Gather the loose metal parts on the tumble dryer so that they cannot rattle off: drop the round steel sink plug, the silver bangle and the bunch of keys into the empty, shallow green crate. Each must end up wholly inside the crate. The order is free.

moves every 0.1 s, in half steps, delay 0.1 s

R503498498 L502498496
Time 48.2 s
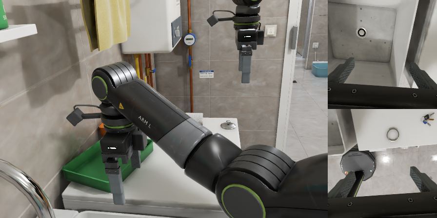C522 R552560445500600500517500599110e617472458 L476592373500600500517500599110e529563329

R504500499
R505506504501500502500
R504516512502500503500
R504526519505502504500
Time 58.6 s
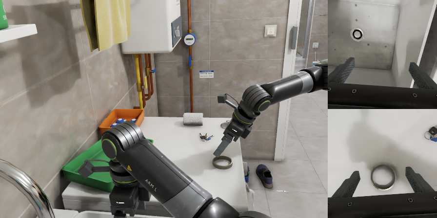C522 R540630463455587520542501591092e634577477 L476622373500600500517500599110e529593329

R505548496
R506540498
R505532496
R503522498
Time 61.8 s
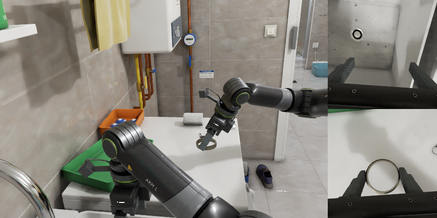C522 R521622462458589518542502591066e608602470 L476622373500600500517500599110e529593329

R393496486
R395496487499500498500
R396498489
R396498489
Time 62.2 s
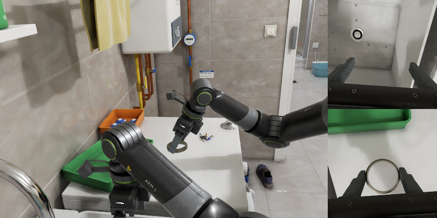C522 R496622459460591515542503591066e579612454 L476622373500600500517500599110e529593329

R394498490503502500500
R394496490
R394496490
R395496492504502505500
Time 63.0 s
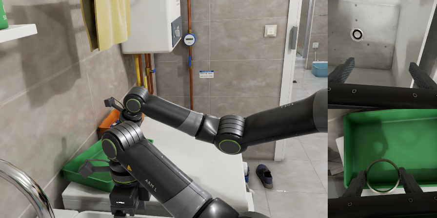C522 R449624454459589517541502591066e541595429 L476622373500600500517500599110e529593329

R470558502507502507500
R491560504506502508500
R505552506505502506500
R507536503504500505513
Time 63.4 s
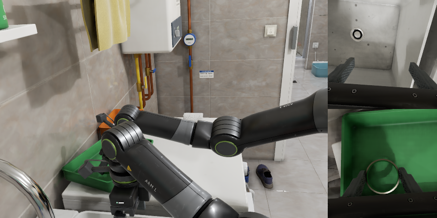C522 R444637454455587521542500591066e540597426 L476622373500600500517500599110e530593329

R506518501
R504504499
hold
hold
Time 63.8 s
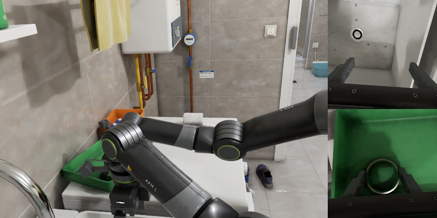C522 R444640455454586521542500591078e541599426 L476622373500600500517500599110e529593329

hold
hold
hold
R503476498
R506452498500500500506
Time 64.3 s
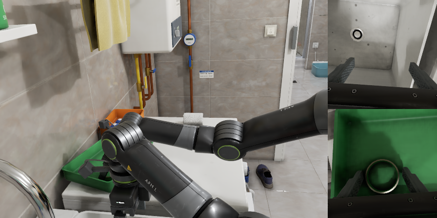C522 R444639455455586521542500591079e541599426 L476622373500600500517500599110e529593329

R518438504
R533438515500498500500
R558454532500496500500
R582476545
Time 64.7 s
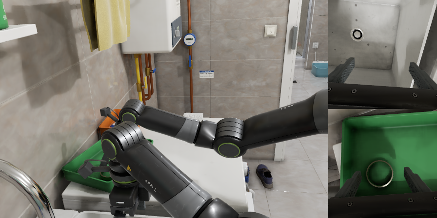C522 R449627457454586521541500591085e546601432 L476622373500600500517500599110e529593329

R592492552499498498500
R592498552499496498500
R591500551
R592498549500498500500
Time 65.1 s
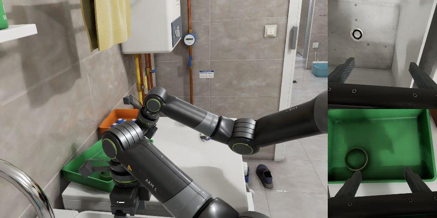C522 R469625469454587520539500592085e563607447 L476622373500600500517500599110e529593329

R592498549500498500500
R592500552500496500500
R592500552
R591498551499498498500
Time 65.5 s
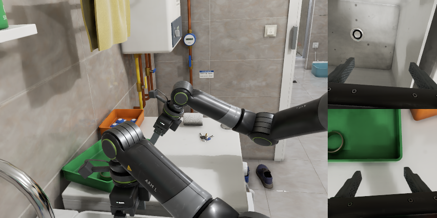C522 R489625481453586519537500593085e584606462 L476622373500600500517500599110e529593329

R591498551499498498500
R591498551500498500500
R592496552500496500500
R592496552
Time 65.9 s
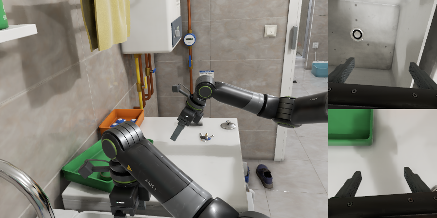C522 R509625492453587518535500594085e608594473 L476622373500600500517500599110e529593329

R591498551500498500500
R588500547500498500500
R579504542500496500500
R567508535
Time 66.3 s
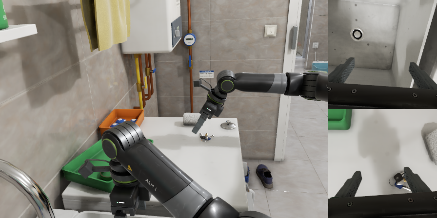C522 R529626504453587517533500594085e628572479 L476622373500600500517500599110e529593329

R549508527500498500500
R532508517500498500500
R516504506
hold
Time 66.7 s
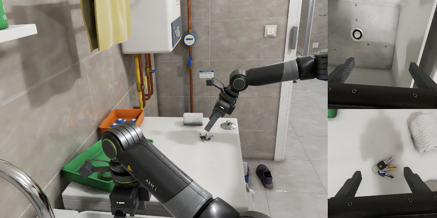C522 R538628509452587516532500595085e632563479 L476622373500600500517500599110e529593329

hold
hold
hold
R490504503
R474516509
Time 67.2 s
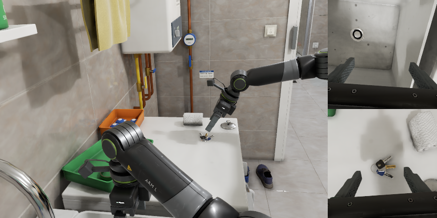C522 R536629510452587516532500595085e631567479 L476622373500600500517500599110e529593329

R476534508500498500500
R485546503
R494544499
R500536497
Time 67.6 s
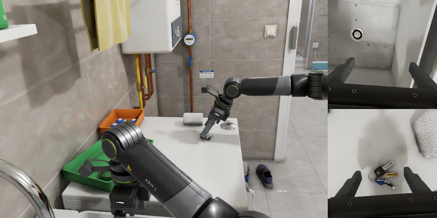C522 R532638511453587515531500595085e627583477 L476622373500600500517500599110e529593329

R503524498
R503514498
R503506498
hold
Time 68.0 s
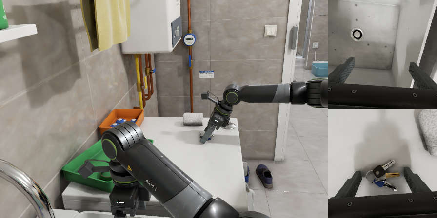C522 R532642511452587515531500595085e627587476 L476622373500600500517500599110e529593329

hold
R502502499500500500460
R502502499500500500460
R502502499500500500460
hold
R504502502500500500460
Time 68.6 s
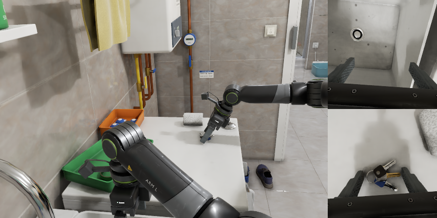C522 R532642511452587515531500595069e626587475 L476622373500600500517500599110e529593329

R503502500500500500490
R504492499502500499490
R504476499502500499490
R502452499500500500500
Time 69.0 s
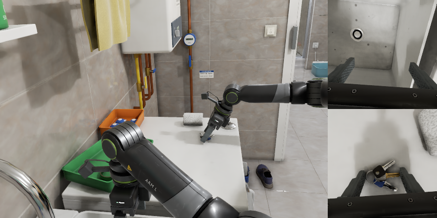C522 R532640512453587516531499595069e627585476 L476622373500600500517500599110e529593329

R502432496
R502432496
R502448496
R503470498
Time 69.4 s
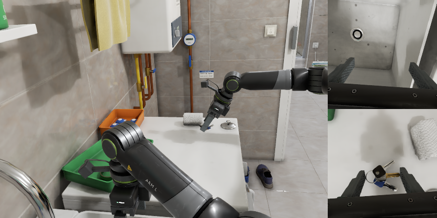C522 R532628511453587516531500595069e628574479 L476622373500600500517500599110e529593329

R503488498
hold
hold
R485486489500502500500
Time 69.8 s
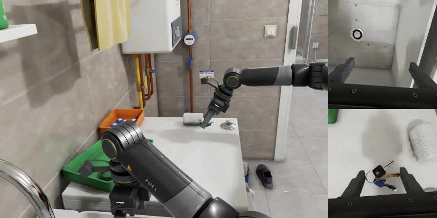C522 R532626511453587515531500595069e628572479 L476622373500600500517500599110e529593329

R462478481500504500500
R436478472
R416484462501504502500
R406490459
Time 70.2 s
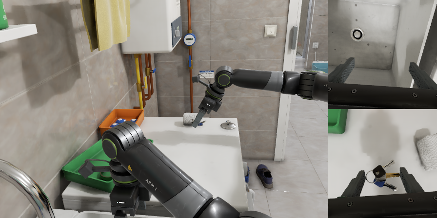C522 R516623505453587517533500594069e614585477 L476622373500600500517500599110e529593329

R404494459501504502500
R404496456500504500500
R404496456500504500500
R405496457
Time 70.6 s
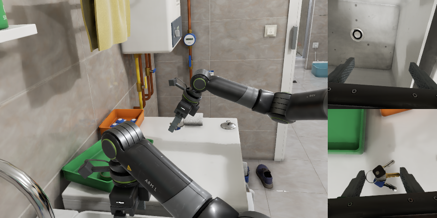C522 R496622497454587517536500593069e588598468 L476622373500600500517500599110e529593329

R405496457501504502500
R406496459
R406498459501504502500
R406502459501504502500
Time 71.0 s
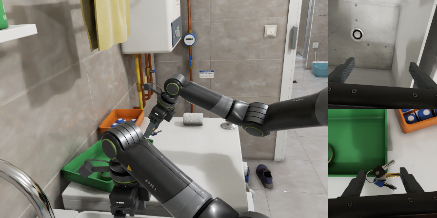C522 R474622488454587518538501592069e565599455 L476622373500600500517500599110e529593329

R410510461503504500500
R433532469503504500500
R459552480501504502500
R485560493500504503500
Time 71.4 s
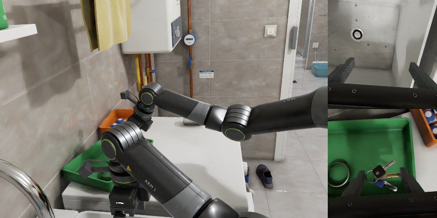C522 R458630481455587520541500591069e550595443 L476622373500600500517500599110e529593329

R500556500
R507544503500502500500
R504526499500502500511
R505512496
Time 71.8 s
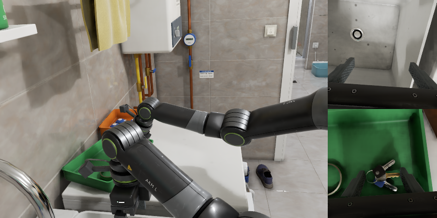C522 R457639482455587521542500591069e550598441 L476622373500600500517500599110e529593329

hold
hold
hold
hold
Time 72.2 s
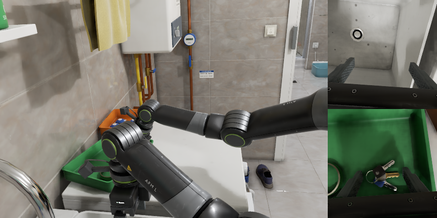C522 R457640482455587521542500591080e550598441 L476622373500600500517500599110e529593329

hold
R503496498
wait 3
R503474498501504502500
R506448498501508502468
R520436503503514500500
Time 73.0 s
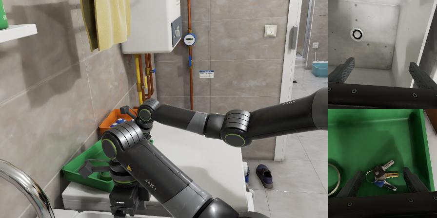C522 R457637482455586522544500590080e551598442 L476622373500600500517500599110e529593329

R540436511504520502500
R568454525504524502500
R590476539502524503500
R600492544502524503500
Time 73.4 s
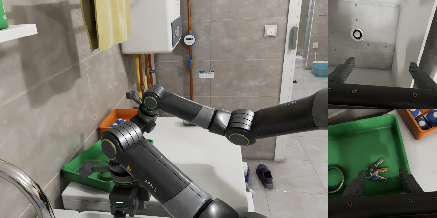C522 R471625487458585533559499580048e561603449 L476622373500600500517500599110e529593329

R602496542504524502500
R602498542503524500500
R601498541501524502500
R602498542502524503500
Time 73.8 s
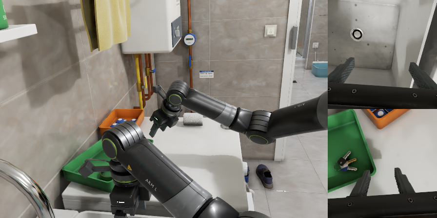C522 R491625496463583541572498570048e580606460 L476622373500600500517500599110e529593329

R600498544504524502500
R600498544504524502500
R602498542504524502500
R602498542504524502500
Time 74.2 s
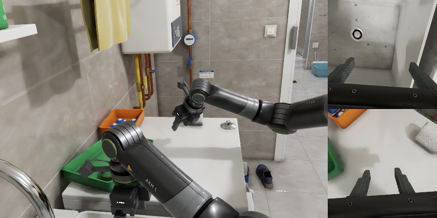C522 R516625507470581551585498553048e602601470 L476622373500600500517500599110e529593329

R601496541501522502500
R599496542501522502500
R600496544504524502500
R602498542504524502500
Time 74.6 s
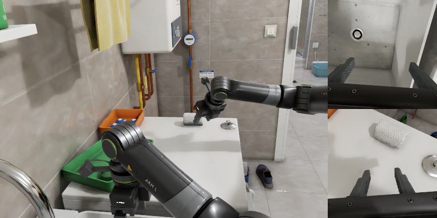C522 R535625516477580556592498539048e623585477 L476622373500600500517500599110e529593329

R601496541504524502500
R590496536504524502500
R577496531502524503500
R557496521502524503500
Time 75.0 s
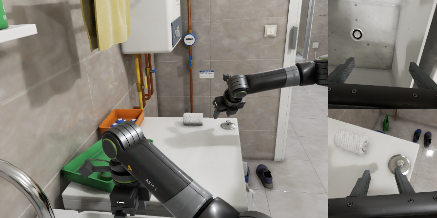C522 R556625525487577562598499522048e633561478 L476622373500600500517500599110e529593329

R538494512503522500500
R521496505502514499500
hold
hold
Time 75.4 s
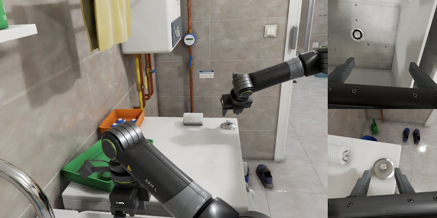C522 R562625527495576564600500509048e634559478 L476622373500600500517500599110e529593329

hold
hold
hold
R503500518
R501508536
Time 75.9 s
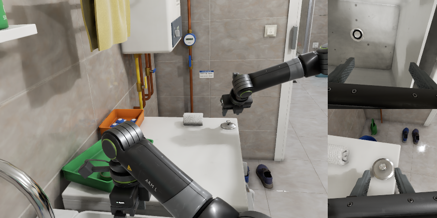C522 R562625529495576564600500509048e634561478 L476622373500600500517500599110e529593329

R501524539500500503500
R501540532
R502544516
R501538502
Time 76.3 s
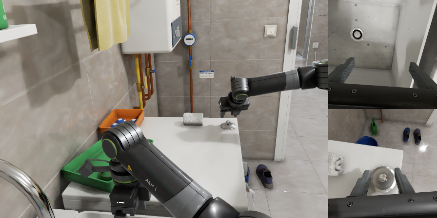C522 R561635536494577564600501509048e633575477 L476622373500600500517500599110e529593329

R502526496
R504516495
R503506498
hold
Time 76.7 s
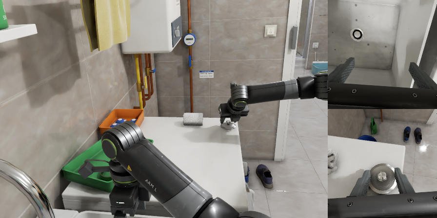C522 R562638536494577564600501509048e633581476 L476622373500600500517500599110e529593329

hold
R502496496500500500460
R502496496500500500460
R502496499500500500460
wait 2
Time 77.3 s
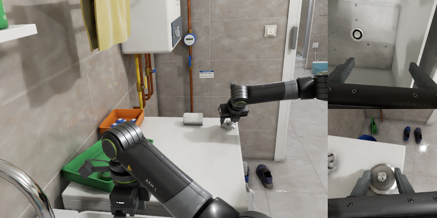C522 R561638536494577564600500509033e633581476 L476622373500600500517500599110e529593329

R502498496500500500467
hold
hold
R503494498
R503480498
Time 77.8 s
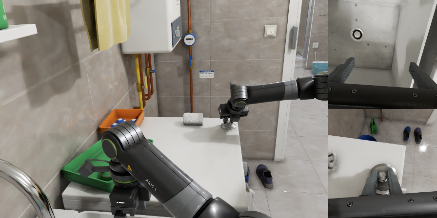C522 R561638536494577564600500509019e633581476 L476622373500600500517500599110e529593329

R503462498
R502442496
R503430498
R503440498
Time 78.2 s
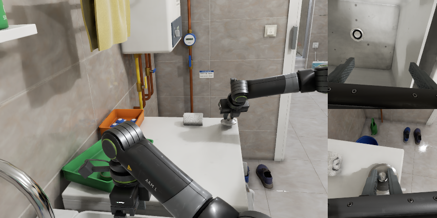C522 R561629536494577564600501509019e633568478 L476622373500600500517500599110e529593329

R505460496
R503478498
hold
hold
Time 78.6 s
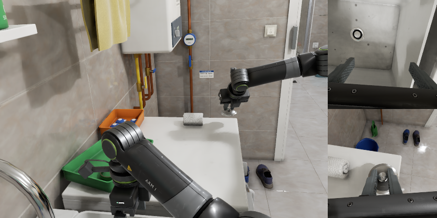C522 R561622536494577564600500509019e632561479 L476622373500600500517500599110e529593329

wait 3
R505496496
hold
R505494496
hold
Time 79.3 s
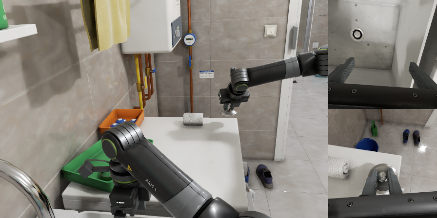C522 R561622536494577564600500509019e632560479 L476622373500600500517500599110e529593329

R505496496
hold
R494492492501496502500
R477484482503488500500
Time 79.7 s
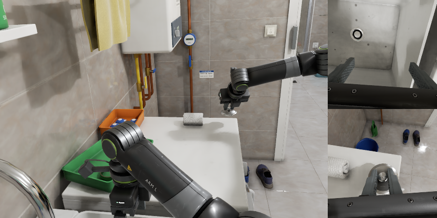C522 R561622536494577564600501509019e632560479 L476622373500600500517500599110e529593329

R455482471502482499500
R430484461500482500500
R414490453500482500500
R409494449500480500500
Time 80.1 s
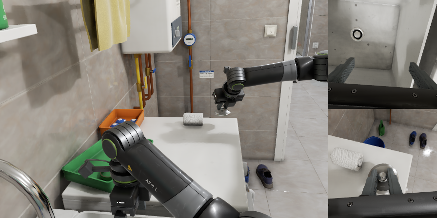C522 R548619529486577563598500522019e626574479 L476622373500600500517500599110e529593329

R409496449501480502500
R411496451501482502500
R411498451501482502500
R409498449501482502500
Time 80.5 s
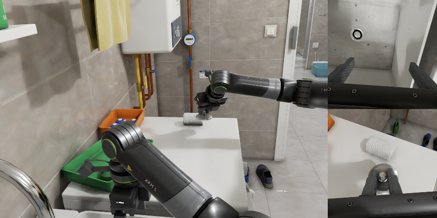C522 R527619519477577560593500536019e609593474 L476622373500600500517500599110e529593329

R409498449500482500500
R411498451502480499500
R411496451503480500500
R411496451501482502500
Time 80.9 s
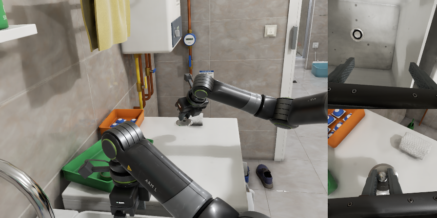C522 R506619508468577556587500549019e589604465 L476622373500600500517500599110e529593329

R411496451500482500500
R409496449500480500500
R411498448501480502500
R412498450501482502500
